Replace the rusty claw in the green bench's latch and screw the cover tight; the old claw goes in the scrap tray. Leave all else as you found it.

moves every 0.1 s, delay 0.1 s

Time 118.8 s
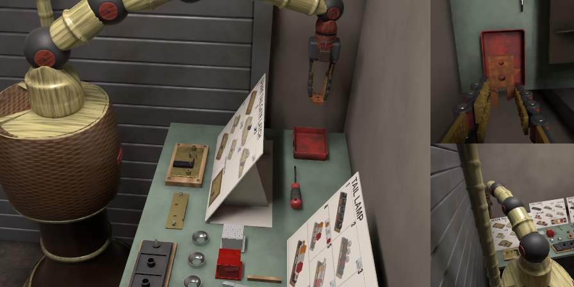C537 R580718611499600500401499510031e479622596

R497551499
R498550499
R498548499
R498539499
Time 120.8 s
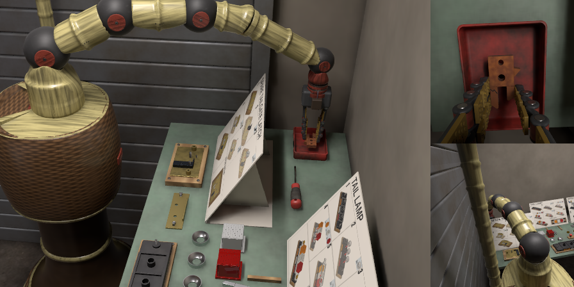C537 R579758610500600500401500510031e484643597

R498503499
R498503499
R499502499
R499502499
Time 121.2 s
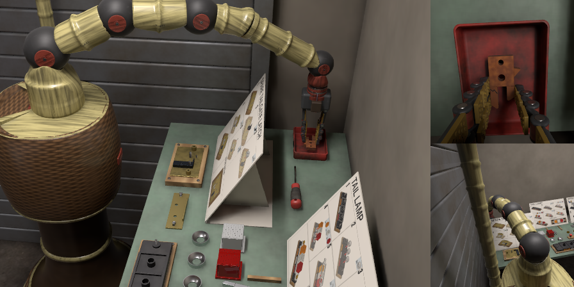C537 R579760610500600500401500510031e484645597

R499501499
R498500499
R498499500
R498499500
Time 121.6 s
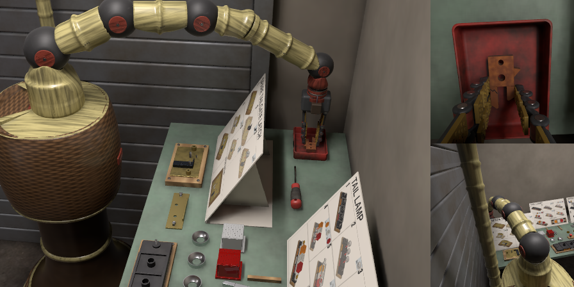C537 R579762610500600500401500510031e485646597

R498499499
R498500499
R498501499
hold
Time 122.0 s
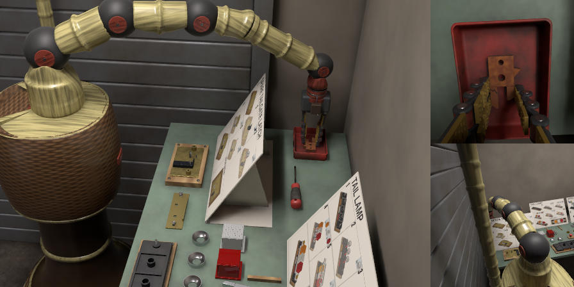C537 R579762610500600500401500510031e485646597

R498498499
hold
hold
hold
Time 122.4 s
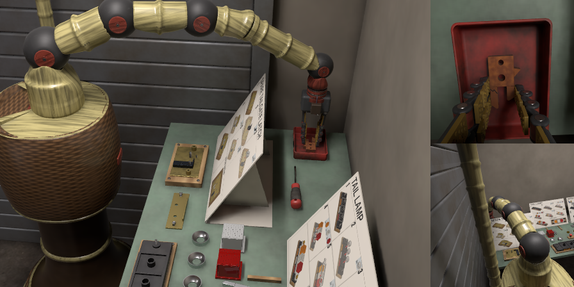C537 R579762610500600500401500510031e485646597

hold
hold
R499498499500500500510
hold
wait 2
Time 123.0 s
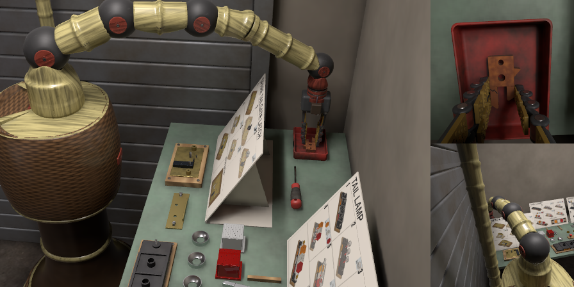C537 R579762610500600500401500510031e485647597

hold
hold
hold
hold
